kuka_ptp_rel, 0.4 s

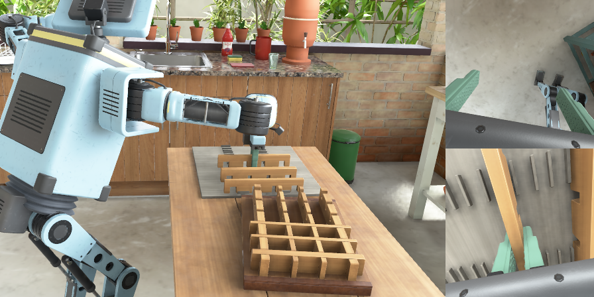R joints 110 61 -96 98 -95 79 80, 509 -365 40, 0 0 -100, -68 -74 0, 12. L joints 9 109 26 112 109 -90 29, 409 437 240, 0 0 -100, 0 -100 0, 110. Torso joints 403. Base. Camera -777 -1239 706, 73 58 -37, 64 -77 5

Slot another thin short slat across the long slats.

R: PTP_REL {A1 4.71, A2 6.68, A3 3.73, A4 4.82, A5 3.28, A6 7.29, A7 -1.60}
R: GRIP(0.0)
L: PTP_REL {A1 0.03, A2 0.10, A3 0.06, A4 0.14, A5 0.06, A6 0.00, A7 0.18}
